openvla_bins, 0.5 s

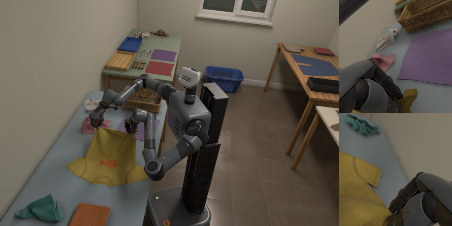R -466 86 1787, -8 81 58, -80 29 -52, 0, tips 16 37 124, 24 52 124, 6 50 126, -13 47 121. L -238 114 1779, -8 82 57, 59 50 -64, 0, tips 16 -38 124, 24 -53 125, 6 -52 126, -13 -48 121. Base. Camera 2098, 9 -82 -57

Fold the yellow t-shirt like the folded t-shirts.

130 86 92 128 129 129 0 128 128 128 128 128 128 128 128 128 128 128 128 129 86 92 128 128 128 0 128 128 128 128 128 128 128 128 128 128 128 128 128 128 128
